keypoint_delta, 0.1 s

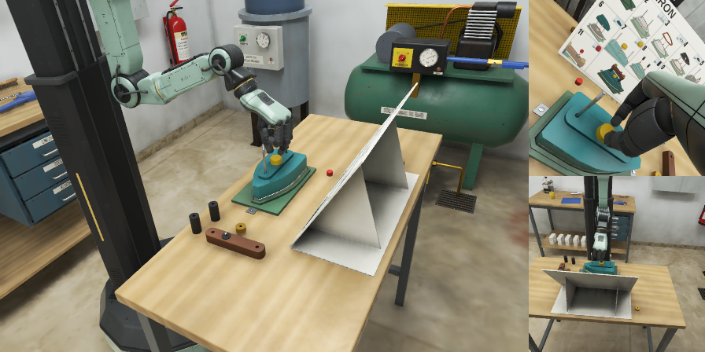R -5 500 920, -3 100 -7, 87 0 -49, 3, tips 20 40 149, 21 72 150, 8 53 90, -14 48 80. Base. Camera 1433, -4 54 84, 100 7 0

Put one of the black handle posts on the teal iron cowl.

R500497500496500502504500498t499498500i499501500m500500500r500500500 B500500500
